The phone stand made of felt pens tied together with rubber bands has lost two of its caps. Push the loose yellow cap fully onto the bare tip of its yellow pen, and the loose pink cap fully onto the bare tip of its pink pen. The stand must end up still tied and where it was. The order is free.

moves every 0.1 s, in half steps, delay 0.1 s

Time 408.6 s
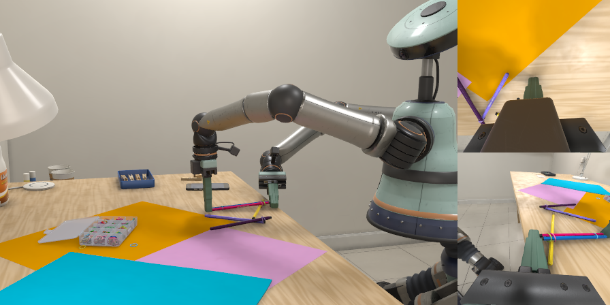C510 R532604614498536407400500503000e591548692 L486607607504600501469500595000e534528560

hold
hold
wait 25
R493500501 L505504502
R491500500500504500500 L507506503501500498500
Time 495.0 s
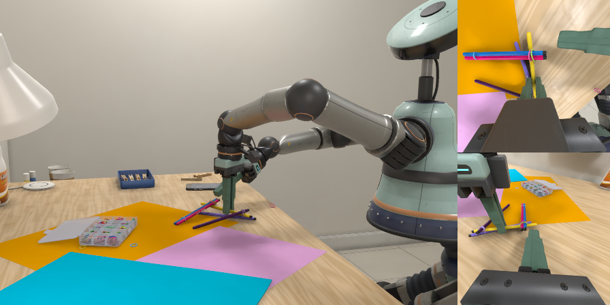C510 R492596617434546440433500574000e591565689 L500604594497600502558500582007e543524537

R542488534 L500500500500502500500
R526492520 L496500505
L492500509500502500500
R501500498 L485502513499504497500
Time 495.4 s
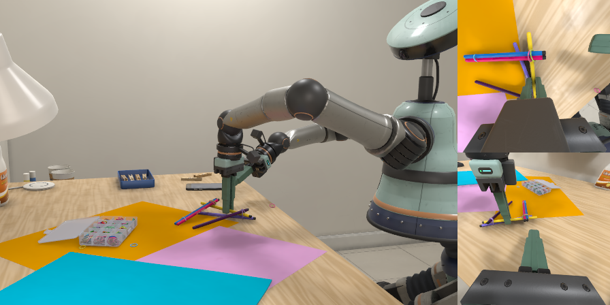C510 R499594623434545440433501574000e595561701 L499604594497600502559500581007e542524538

L483502514499506497500
L480500515500506500500
R500500500 L480500515500506500500
L478500514500506500500
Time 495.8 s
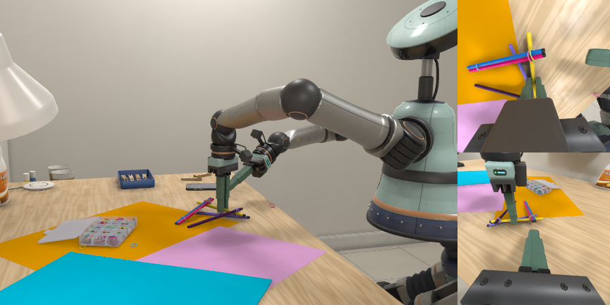C510 R499594622434546440433501574000e595561701 L495604598498600502562500579007e540525543

L479502513498506499500
L477500512500506500500
L477500512500506500500
L483500510500504500500
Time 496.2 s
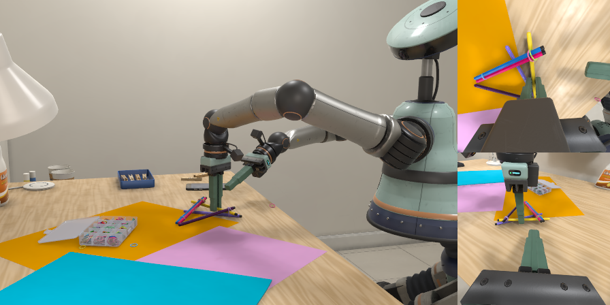C510 R499594622434546440433501574000e595561701 L490605600499600501566500576007e538525548

L489502506
L495500502500502500500
L497500501
hold
